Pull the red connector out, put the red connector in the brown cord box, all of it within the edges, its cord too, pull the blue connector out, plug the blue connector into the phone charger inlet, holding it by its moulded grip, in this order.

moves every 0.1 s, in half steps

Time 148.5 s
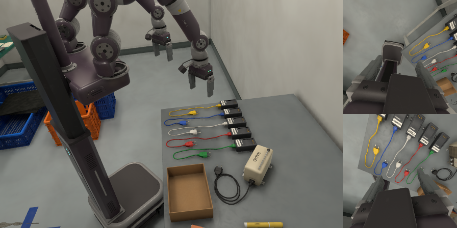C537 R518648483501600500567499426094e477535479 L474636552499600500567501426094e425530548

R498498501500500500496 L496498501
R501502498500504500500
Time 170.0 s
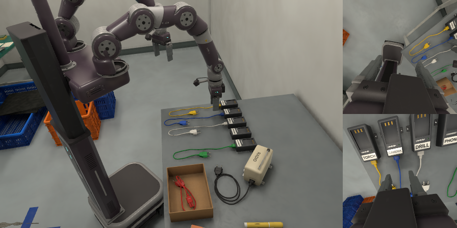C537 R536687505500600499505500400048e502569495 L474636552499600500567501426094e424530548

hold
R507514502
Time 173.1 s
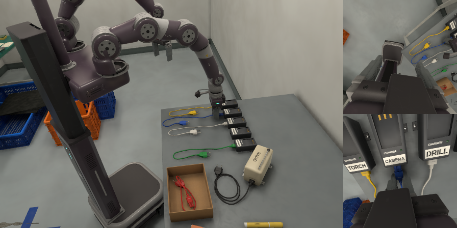C537 R537703505501600500506500400019e503585496 L473636552499600500567501426094e424530548

R492500500
hold
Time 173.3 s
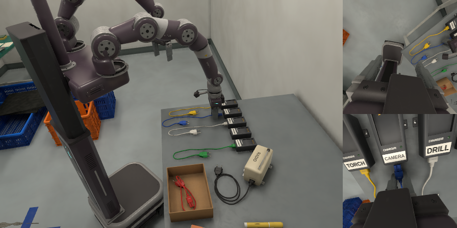C537 R536704505500600500506500400019e503585496 L474636552499600500567501426094e424530548

hold
R496496499
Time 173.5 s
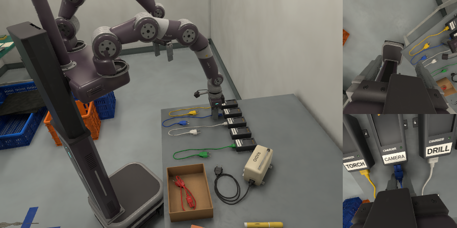C537 R536704505500600500506500400019e503585496 L474636552499600500567501426094e424530548

hold
hold
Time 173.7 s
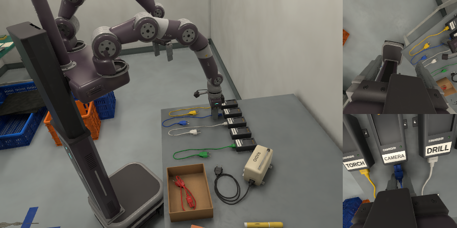C537 R535704505500600500506500400019e503585496 L474636552499600500567501426094e424530548

hold
R499482490
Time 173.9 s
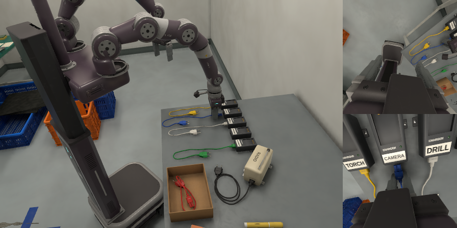C537 R535704505500600500506500400019e503585496 L474636552499600500567501426094e424530548

R500464477
R500456456
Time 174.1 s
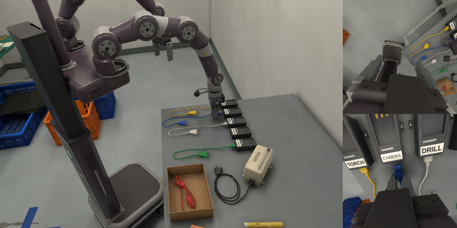C537 R536701504501600501506500400019e503581494 L474636552499600500567501426094e424530548

R501456437
R501472423
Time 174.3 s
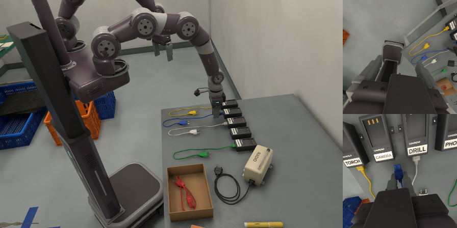C537 R536696496501600501506501400019e504576489 L474636552499600500567501426094e424530548

R503488414
R504496412
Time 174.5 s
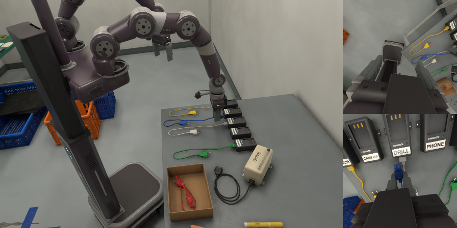C537 R536694487501600501506501400019e505575483 L474636552499600500567501426094e424530548

R502502412
R502518420498502501500
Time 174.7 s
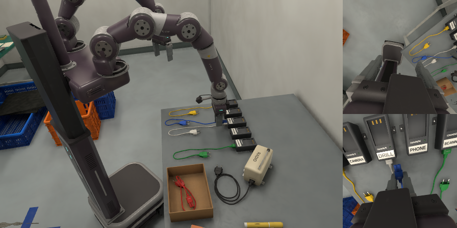C537 R537695477500600501506501400019e506575476 L474636552499600500567501426094e424530548

R504534432
R506536455
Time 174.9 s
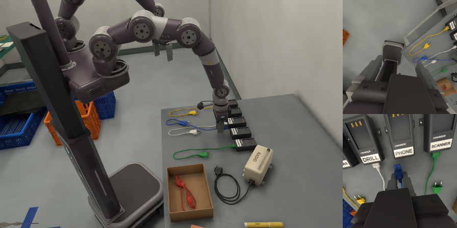C537 R537698469500600501505501400019e506579470 L474636552499600500567501426094e424530548

R504530476
R501516489
